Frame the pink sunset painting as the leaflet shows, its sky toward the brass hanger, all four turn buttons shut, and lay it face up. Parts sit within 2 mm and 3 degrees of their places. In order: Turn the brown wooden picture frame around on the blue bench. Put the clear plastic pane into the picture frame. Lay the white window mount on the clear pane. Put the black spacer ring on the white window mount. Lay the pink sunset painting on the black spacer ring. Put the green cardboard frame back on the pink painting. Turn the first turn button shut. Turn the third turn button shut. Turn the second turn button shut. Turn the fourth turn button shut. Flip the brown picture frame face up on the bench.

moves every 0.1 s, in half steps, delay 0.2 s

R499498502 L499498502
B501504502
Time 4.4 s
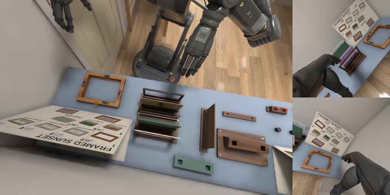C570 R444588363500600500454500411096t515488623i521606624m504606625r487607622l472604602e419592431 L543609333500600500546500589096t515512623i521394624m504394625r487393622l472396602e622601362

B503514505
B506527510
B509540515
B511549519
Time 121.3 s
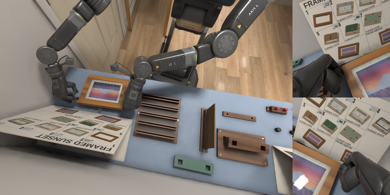C570 R420657312530595496486500401000t521544580i517549625m506544574r490540566l478539560e454593397 L479657303470595504513500599000t521456580i517450625m506456574r490460567l477461560e574601346

Ri500498499 L496504507i500501500
R512498499i501497499 Li500501500
Ri501497499
Ri501496499 Li500503499
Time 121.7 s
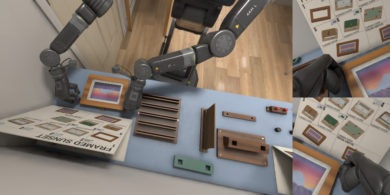C570 R420660312530595496486500401000t521544580i517549625m506544574r490540566l478539560e456593394 L479661303470595504513500599000t521456580i517449626m506456574r490460567l477461560e573602347

Li500502499
hold
R513496497e511508492 Li500502499
Ri500499500e514512489 Li500499500
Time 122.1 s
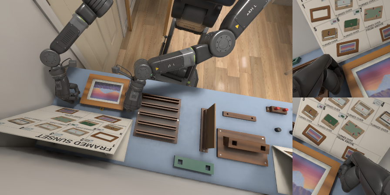C570 R420661312530595496486500401000t521544580i518547624m506544574r490540566l478539560e456593394 L479661303470595504513500599000t521456580i517450625m506456574r490460567l477461560e573602347

Li500499501
Re509506491 Li501504499
Ri500501500 Li501505498
Re513504488 Li501506498
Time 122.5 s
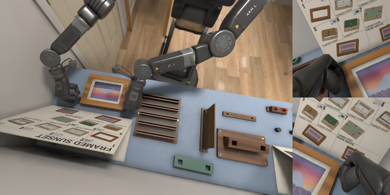C570 R420661312530595496486500401000t521544580i518546624m506544574r490540566l478539560e458595393 L479661303470595504513500599000t521456580i517449625m506456574r490460567l477461560e573602347

Li500501499
R512496499e511502488
Re511504488 Li500501500
Li501504499
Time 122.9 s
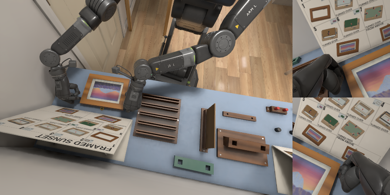C570 R420661312530595496486500401000t521543580i518545624m506544574r490540566l478539560e460596392 L479661303470595504513500599000t521456580i517452624m506456574r490460567l477461560e573602347

R509496500i499502501e505490487 L499494506i501505498
R502494501e495462479 L507494504
R496488503i499503501e484444483 L515490501e516496481
R490478506i499503501e485468495 L519480503e521488472
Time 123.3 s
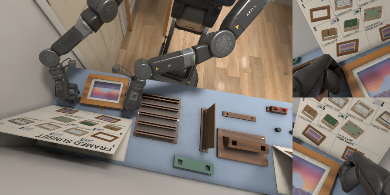C570 R420661312531595496486500401000t521544580i518546624m506544574r490540566l478539560e460593389 L479661304470595504514500599000t521456580i518455623m506456574r490460567l477461560e574602347

R488466510e497518514 L518468505i500498501e520480470
R495452513i500501500e505552530 L511454510i499496502e513470469
R504444515e504550533 L507444513e511462470
R506438528 L510438525e510454467
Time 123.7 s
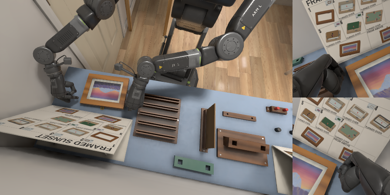C570 R417654313530595496486500401000t521544580i517548625m506544574r490540566l478539560e459595392 L482654305469595504514500599000t521456580i518454624m506456574r490460567l477461560e579598340

R508430547i500499500 L514432543e512454468
R511432562i500500501 L514434561e509468478
R514436574i500499500 L512438573e504482488
R513444576i500499500e488528563 L512446573e498488495
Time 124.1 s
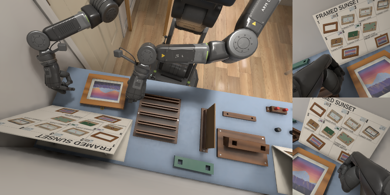C570 R418640322530595496486500401000t521544580i517548625m506544574r490540566l478539560e459606403 L484641313469595504514501599000t521456580i517452624m506456574r490460567l477461560e582590333

R510450570i500501500 L511450566
R508460555 L511460555
R507470539 L506470541
R504480522 L504482522
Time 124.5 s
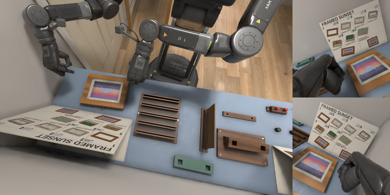C570 R421630337530595495486500401000t521544580i517548624m506544574r490540566l478539560e457612415 L486630328469595504514501599000t521456580i517452624m506456574r490460567l477461560e582588332

L504490511
hold
R502496501
L502498501
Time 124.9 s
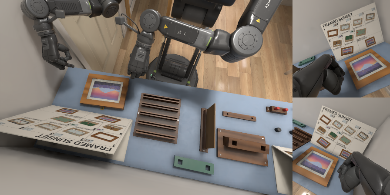C570 R421628340531595496486500401000t521544580i517548624m506544574r490540566l478539560e457612417 L486628331469595504514500599000t521456580i517452624m506456574r490460567l477461560e582587332

hold
hold
hold
hold
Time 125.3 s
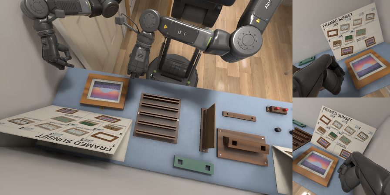C570 R421628340531595496486500401000t521544580i517548624m506544574r490540566l478539560e457612417 L486628331469595504514500599000t521456580i517452624m506456574r490460567l477461560e582587332

hold
hold
hold
hold
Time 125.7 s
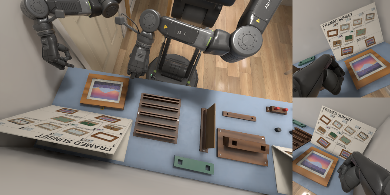C570 R421628340531595496486500401000t521544580i517548624m506544574r490540566l478539560e457612417 L486628331469595504514500599000t521456580i517452624m506456574r490460567l477461560e582587332

done
